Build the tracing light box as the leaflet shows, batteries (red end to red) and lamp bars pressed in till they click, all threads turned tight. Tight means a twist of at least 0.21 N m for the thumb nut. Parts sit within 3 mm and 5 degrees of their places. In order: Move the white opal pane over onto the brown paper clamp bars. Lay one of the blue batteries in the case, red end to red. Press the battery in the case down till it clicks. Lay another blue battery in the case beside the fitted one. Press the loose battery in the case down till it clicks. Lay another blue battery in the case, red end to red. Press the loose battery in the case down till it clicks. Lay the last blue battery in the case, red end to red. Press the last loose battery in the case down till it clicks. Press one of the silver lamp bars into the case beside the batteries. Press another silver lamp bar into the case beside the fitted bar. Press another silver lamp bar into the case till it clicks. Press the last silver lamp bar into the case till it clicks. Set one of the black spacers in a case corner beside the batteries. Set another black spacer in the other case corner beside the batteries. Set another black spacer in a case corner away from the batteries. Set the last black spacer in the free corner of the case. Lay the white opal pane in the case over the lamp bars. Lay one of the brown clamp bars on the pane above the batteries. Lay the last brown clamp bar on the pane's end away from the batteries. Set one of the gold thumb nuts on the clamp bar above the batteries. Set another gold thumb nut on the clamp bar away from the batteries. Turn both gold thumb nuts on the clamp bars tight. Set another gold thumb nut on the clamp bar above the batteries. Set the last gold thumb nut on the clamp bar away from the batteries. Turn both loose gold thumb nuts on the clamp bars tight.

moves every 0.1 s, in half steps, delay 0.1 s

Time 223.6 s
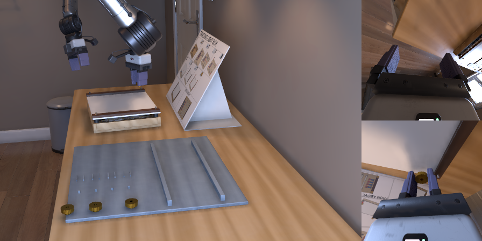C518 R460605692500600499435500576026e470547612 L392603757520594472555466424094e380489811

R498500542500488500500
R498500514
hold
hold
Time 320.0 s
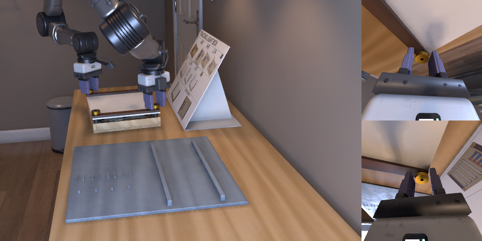C518 R477612636500600500563500578036e467537561 L413612691500600500460500408036e363556754

R498500501500392500500e544466511 L500500500502412499500
R499498498500390500500 L500500500502412499500e446494446
R501498502500390500500 L502500499500412500500
R501500502500390500500 L500500500500410500500
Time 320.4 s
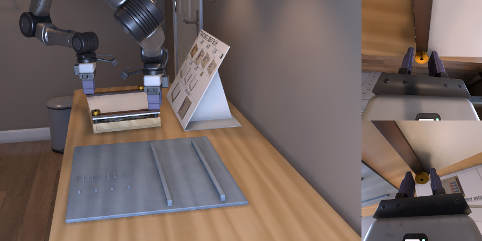C518 R477612636500600500498500600036e474531562 L413612691500600500516500401036e353555746

R500500500498392501500 L497500500500412500500
R499500498498392501500 L499500498502412499500e454486424
R500500500500398500500 L502500499502418499500
R500500500500434500500 L501500502500446500500
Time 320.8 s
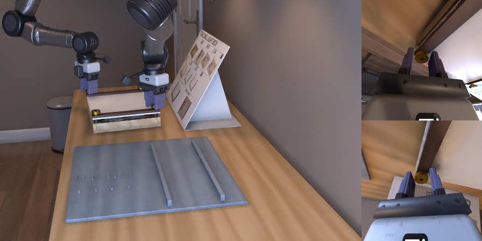C518 R476612636500600500422500562036e483522567 L413612690500600500578500437036e341552726

R500500500500476500500
hold
R501498502500500500464 L500500500502502499464
hold
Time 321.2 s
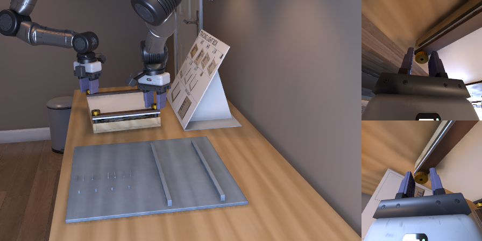C518 R476612636500600500415500553036e484521568 L413612691500600500583500444036e340551724

L500500500500500500500
hold
hold
hold
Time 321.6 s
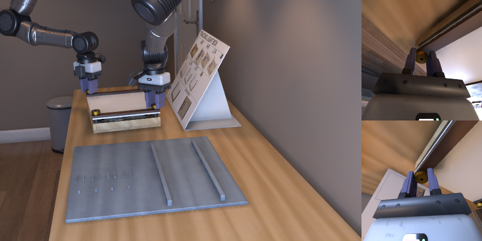C518 R477612636500600500415500553026e485521568 L413612691500600500583500444027e340551724

hold
hold
R500500500500544500500 L500500500500536500500
R500500500500590500500 L500500500500574500500
R500500500500610500500 L500498500500590500500e547518585
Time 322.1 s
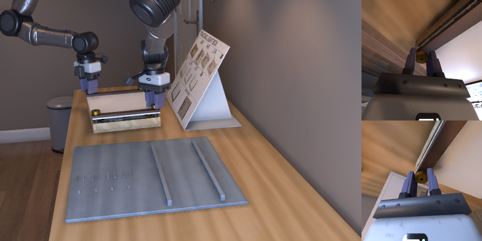C518 R477612636500600500435500576026e481524566 L413612691500600500566500425027e343553731

R498500501502610499500 L500498500500590500500
R498500501502608499500 L500498500500590500500
R498500501500610500500 L500498500500590500500
R498500501501612502500 L500498500500590500500
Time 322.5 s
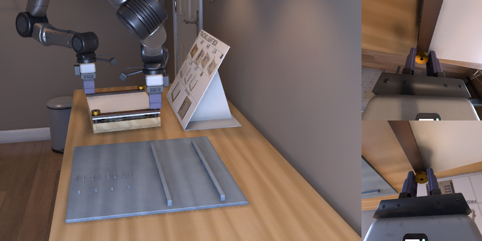C518 R477612636501600500500500600026e475530563 L413612690500600500514500401027e351555743

R498500501501610502500 L501498502500590500500
R498500501500610500500 L501498502500590500500
R500500503500610500500 L501498502500590500500e567500552
R500500503502610499500 L500498500500590500500
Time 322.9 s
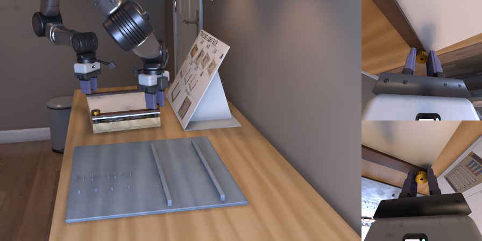C518 R476612636500600500572500569026e467537561 L413612690500600500451500413027e363556755

R501500502502610499500 L502498499500590500500
R501500502502610499500 L502498499500588500500
R501500502502610499500 L502498499500588500500
R501500502502608499500e460528504 L501498502500590500500
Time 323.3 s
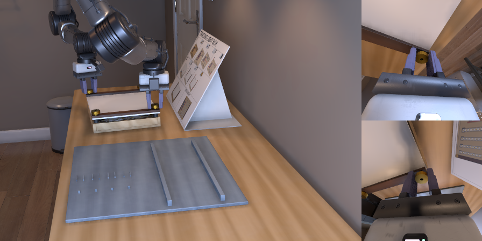C518 R476612636500600500600500496026e457543560 L413612690500600500408500461027e376556763

R501500502502610499500 L501498502500590500500
R501500502500610500500 L503498500500590500500
R501500502500610500500 L503498500500590500500
R501500502502610499500 L503498500500588500500
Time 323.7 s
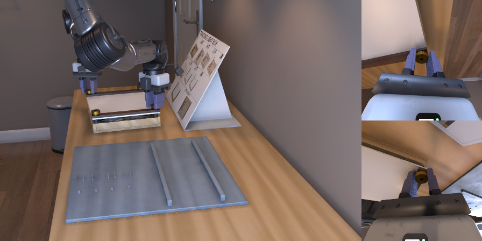C518 R476612636500600500558500419026e445551562 L413612690500600500406500534027e392554769

R501500502502610499500 L503498500500588500500
R501500502500608500500 L503498500500590500500
R501500502500610500500e447528527 L503498500500590500500
R501500502500610500500 L503498500500588500500
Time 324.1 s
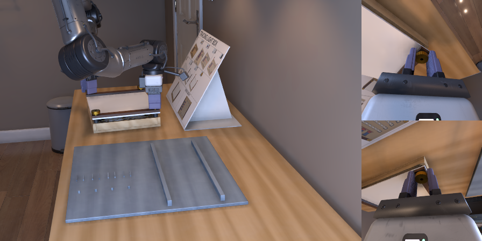C518 R476612636500600500492500400026e436556566 L413612690500600500440500580027e401552770

R501500502500610500500 L503498500500590500500
R501500502500608500500 L503498500500588500500
R501500502500610500500 L503498500500590500500
R501500502500610500500e441522555 L502498499500590500500
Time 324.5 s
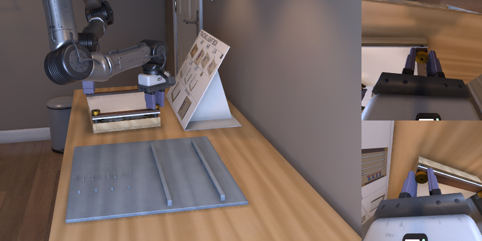C518 R476612636500600500416500445026e420564577 L413612690500600500509500600027e417549770

R501500502499608498500 L502498499500588500500
R501498502499608498500 L502498499500588500500
R501498502500610500500e445512575 L502498499500590500500
R501498502502610499500 L502498499500590500500
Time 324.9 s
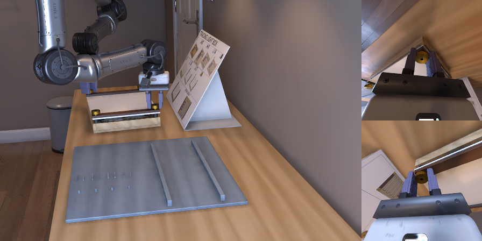C518 R476612636500600499401500512026e411567587 L413612691500600500562500579027e428546768

R501498502502602499510 L502498499500584500510
R500498500500564500500e466500563 L502498499500552500509
L502498499500518500500
R500498500500502500500 L502498499500502500500
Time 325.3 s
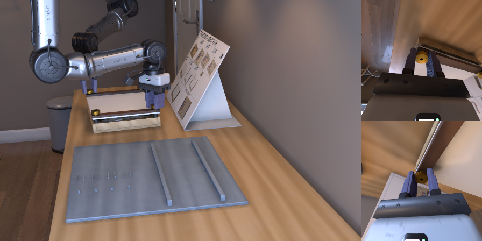C518 R477612636500600500424500566026e402567603 L413612691500600500591500541027e440542764

hold
R500500503
R500500503500492500500 L498500501500494500500
R501500502500454500500 L500500500500462500500
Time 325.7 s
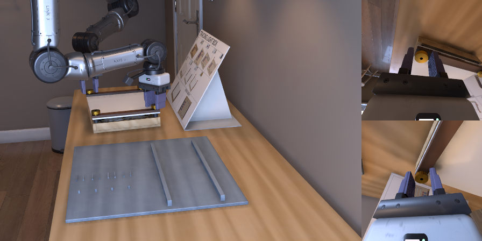C518 R476612636500600500423500564036e402567604 L413612690500600500591500542036e440542764

R500500500502412499500 L500500500500428500500
R500500497500390500500e550496412 L499500498500410500500
R500500500500388500500 L499500498500410500500
R502500499500386500500 L501500502500408500500
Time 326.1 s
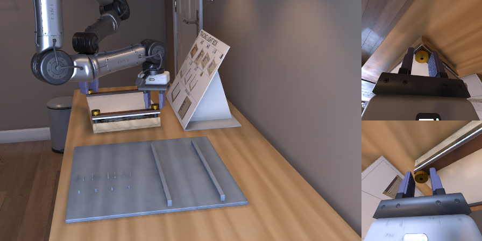C518 R476612636500600499400500508036e408567592 L413612690500600500559500581036e431545767

R500500500501386502500e564482426 L500500500500408500500
R500500500501386502500 L498500501500408500500
R502500499500388500500 L502500499500410497500
R500500500500388500500 L500500500502410499500
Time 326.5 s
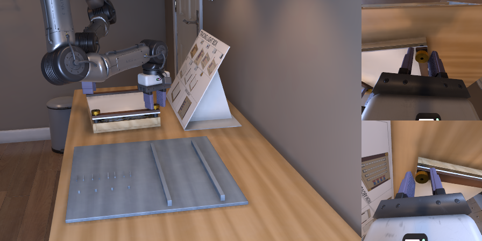C518 R477612636500600500427500432036e421564577 L413612691500600500496500600036e417549771

R500500500500388500500e568468453 L499500498500408500500
R502500499501386502500 L500500500500408500500
R502500499500386503500 L501500502500408500500
R498500501498388501500 L500500500500408500500
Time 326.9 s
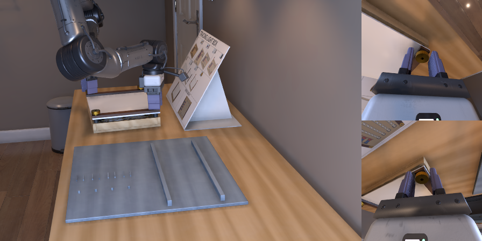C518 R477612636500600500512500401036e437556565 L413612690500600500428500570036e400553770

R498498501500388500500 L500500500500408500500
R500498500501386502500 L499500498502410499500
R502500499500386500500 L499500498502410499500
R503500500500388500500 L500500500500410500500
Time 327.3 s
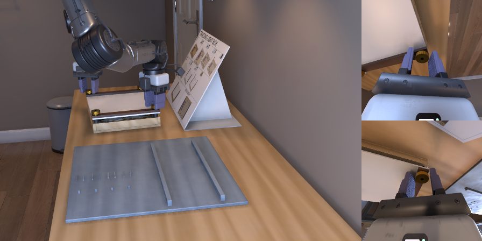C518 R477612636500600500581500442036e449549561 L413612690500600500400500510036e387555767

R500500500500388500500 L500500500499408498500
R500500500500388500500 L500500500500408500500
R500500500500388500500 L499500498500408500500
R500498500498386501500 L500500500502410499500e445504470
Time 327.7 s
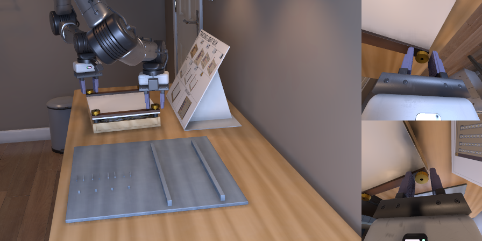C518 R476612636500600500598500520036e458543560 L413612690500600500416499445036e374556762

R501498502498386501500 L500500500502410499500
R501500502501388502500e548464505 L502500499500410500500
R500500500501388502500 L500500500500408500500
R499500498500386500500 L500500500500408500500
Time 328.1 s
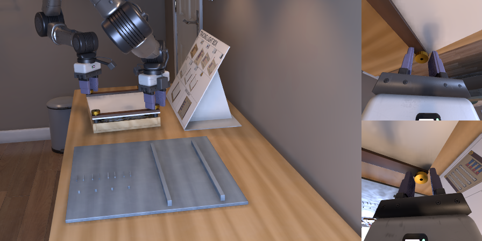C518 R477612636500600500560500580036e466537561 L413612690500600500461500408036e365556756

R498500501500386500500 L499500498500408500500
R500500500500386500500 L500500500502410499500
R503498500500386500500 L500500500502408499500
R500498500500388500500 L500500500500408500500e449488430
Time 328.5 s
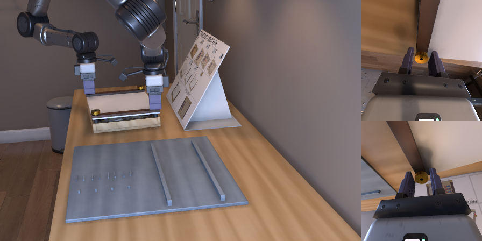C518 R477612636500600500471500596036e477529564 L413612691500600500535500406036e349554740

R500500500500394500500 L499498498500416500500
R500500500500432500500 L500500500502448499500
L500500500500480500500
hold
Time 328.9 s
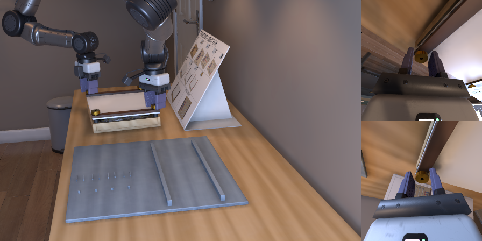C518 R477612636500600500428500569036e481524566 L413612690500600500569500428036e343552730

R501500502500500500464 L500500500500500500464
hold
hold
hold
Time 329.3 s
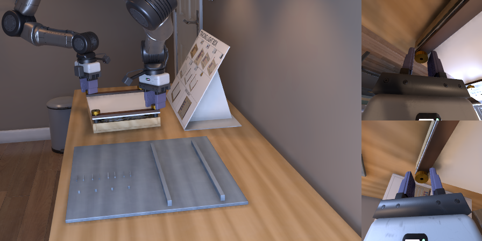C518 R477612636500600500428500569035e482524566 L413612691500600500570500428028e342552730

hold
hold
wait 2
R500500500500546500500 L502498499500536500500
R500500500500590500500 L502498499500572500500
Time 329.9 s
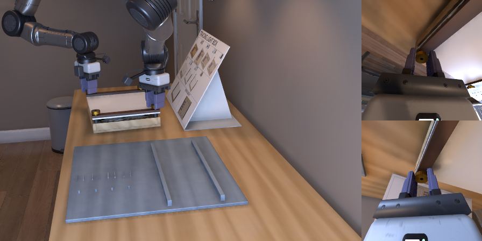C518 R477612636500600500430500571026e480525566 L413612691500600500568501427027e344553732

R500500500500608500500 L503498500500586500500
R500500500500610500500 L503498500500588500500e554512574
R498500501500612500500 L503498500500588500500
R498500501500612500500 L503498500500588500500
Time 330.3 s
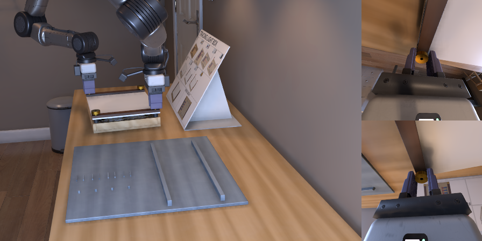C518 R477612636500600500491500600026e474530563 L413612690500600500520500402027e351555743

R498500501500610500500 L501498502500588500500
R498500501500610500500 L501498502500588500500
R498500501500610500500 L501498502500588500500
R500500503502610499500 L501498502500588500500
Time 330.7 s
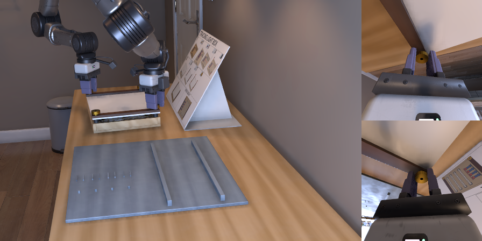C518 R477612636500600500566500575026e466537560 L413612690500600501458500409027e363556755

R500500503502610499500e463528499 L501498502500588500500
R500500503502610499500 L501498502500588500500
R500500503502610499500 L501498502500588500500
R500500503502610499500 L501498502500588500500e565494530
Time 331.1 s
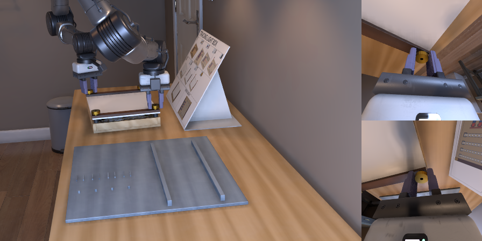C518 R476612636500600500600500505026e457543560 L413612690500600500412500453027e376556762

R501500504502610499500 L501498502498588501500
R501500504500610500500 L501498502498586501500
R502500503500608500500 L501498502500586500500
R502500503502610499500 L501498502500586500500
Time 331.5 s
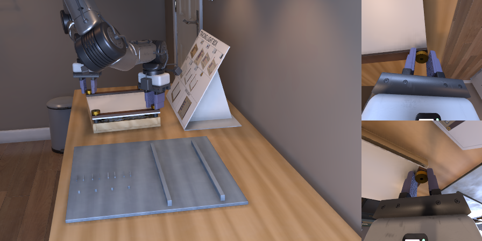C518 R476612636499600500565500424026e444552562 L412612690500600500402500522027e391554769

R502498503500610497500 L501498502500586500500
R502498503499610498500 L501498502500588500500
R501498502500610500500e447528530 L501498502500588500500
R501498502500610500500 L501498502500586500500
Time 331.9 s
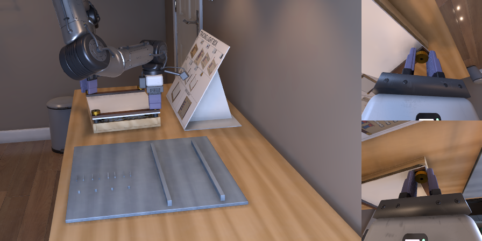C518 R476612636500600500491500400026e432558568 L412612690500600500435500576027e404552771

R503498500500610500500 L503498500500586500500
R503498500500610500500 L500498500500588500500
R503498500500610500500 L500498500500588500500
R503498500499612498500e441520557 L500498500500588500500
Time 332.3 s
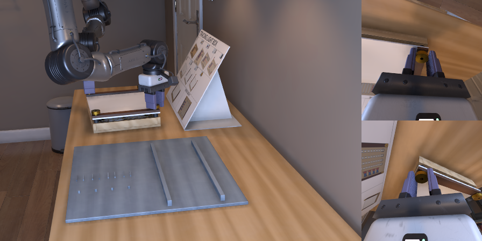C518 R476612636500600500429500430026e423563575 L413612690500600500484500599026e413550771

R501498502499612498500 L501498502500590500500
R500498503502604499500 L503498500500584500500
R500500503502566499500 L503498500500554500500
hold
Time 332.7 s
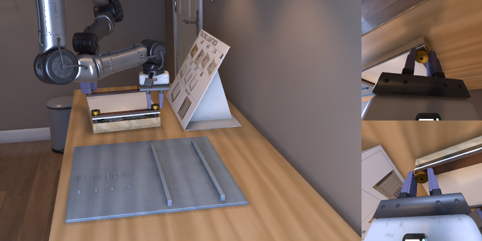C518 R476612636500600500400500500027e410566588 L413612690500600500545500589027e425547769

hold
R500500500500502500500
hold
hold
L500498500
hold
L500498500500502500500
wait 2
R501500502500524500500 L500498500500524500500
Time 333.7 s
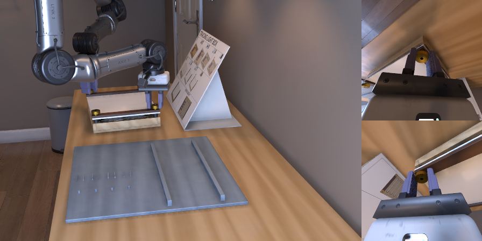C518 R476612636500600500401500511027e409567590 L413612691500600500552500585026e427546769

R501500502500540500500e484504528 L500498500500542500500
R501500502500532500500 L500498500500534500500
hold
hold
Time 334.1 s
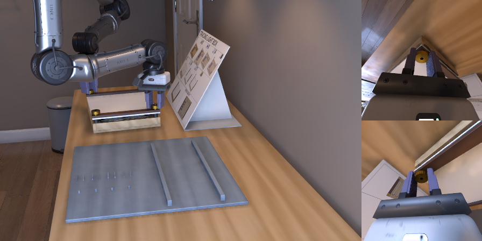C518 R477612636500600500405500530026e406567594 L413612691500600500567500574027e431545767

R500500500500522500500
R500500500500540500500
R500500500500532500500
hold
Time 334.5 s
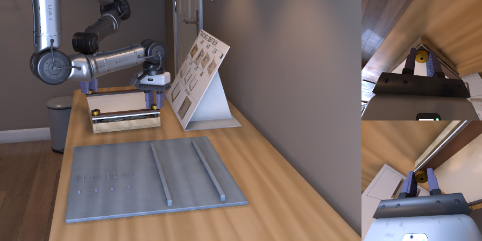C518 R477612636500600501411500545026e404568599 L413612691500600500568500574027e431545767

hold
R500500500500504500510 L500498500500502500510
R500500500500504500509 L500498500500502500509
hold
hold
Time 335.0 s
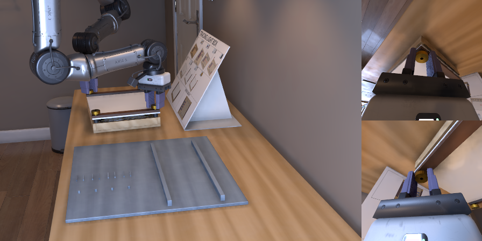C518 R477612636500600500412500547026e404568599 L413612691500600500568500574027e431545767

hold
L500500500500500500500
hold
hold
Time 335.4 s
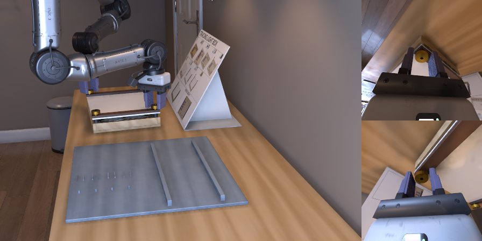C518 R477612636500600500412500548035e404568599 L413612691500600500568500573036e431545767

hold
hold
hold
L500502500
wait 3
R500478500e503500495 L500478500
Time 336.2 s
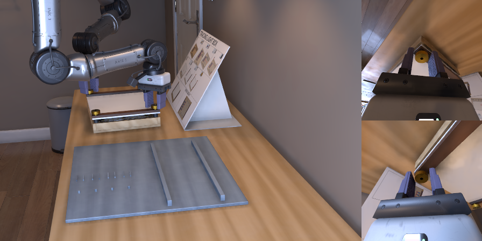C518 R477612636500600500413500548035e404568599 L413612691500600500568500573036e431545767

R497458500500500500514e503500495 L499458498500500500514
R494442499e500498497 L494442499
R488434497498500501530e497500500 L486434498500500500530
R482434497e494500499 L482434497
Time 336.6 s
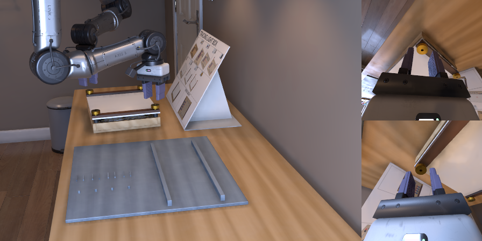C518 R475601636500600500412500548045e404567599 L411601690500600500568500573039e433543769

R482440497500500500537 L481440495500500500540
R482442497 L481442495500500500533
R484444500500500500531e507500489 L482446497500500500537
R497454510502498496500e562494420 L488458497
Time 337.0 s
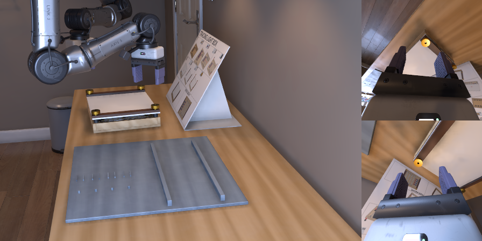C518 R471588636500600500412500548081e403567598 L407588690500600500568500573075e433544767

R497470502502498499500e616476351 L490472497
R489484486498500504500e600470369 L496482495
R484486487498502504500e547480437 L495484497
R487488500e512494486 L491486502501500502500
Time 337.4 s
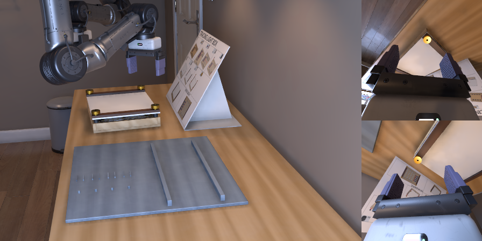C518 R470583635501600500412501548094e420563575 L406583689500600500568500573094e433545766

L496492501
hold
hold
hold
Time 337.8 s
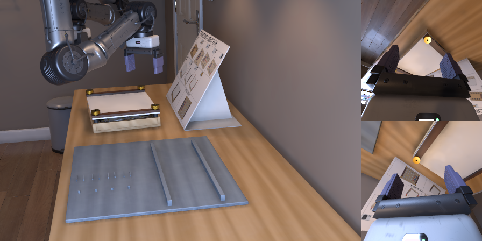C518 R469582635500600500412500548094e420563575 L405582689500600500568500573094e433545765

hold
hold
hold
hold
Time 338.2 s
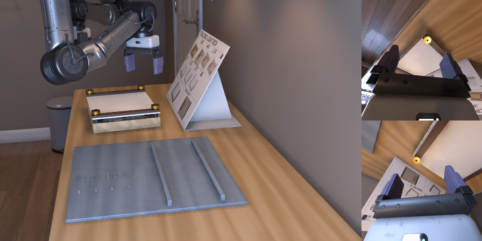C518 R469582635500600500412500548094e420563575 L405582689500600500568500573094e433545765

hold
hold
hold
hold
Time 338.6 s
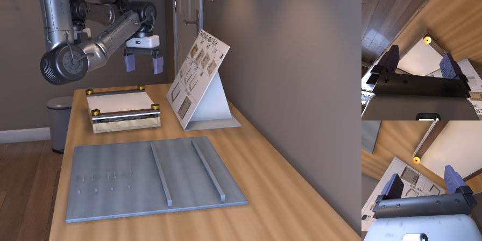C518 R469582635500600500412500548094e420563575 L405582689500600500568500573094e433545765

done
